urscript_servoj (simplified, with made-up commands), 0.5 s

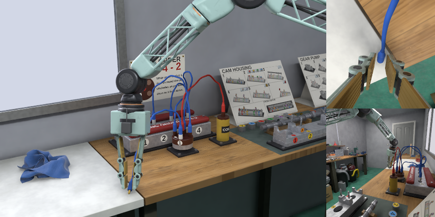R joints 34 63 70 21 47 82, 893 -475 38, 17 20 -96, -77 64 0, 24. Torso joints 221. Camera 1348 615 653, -46 -84 -29, -87 48 -3
servoj([0.5932, 1.1007, 1.2240, 0.3640, 0.8263, 1.4259])
rq_move(220)
set_torso([0.221])

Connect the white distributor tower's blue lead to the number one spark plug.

servoj([0.5917, 1.0956, 1.2350, 0.3626, 0.8100, 1.4249])
rq_move(255)
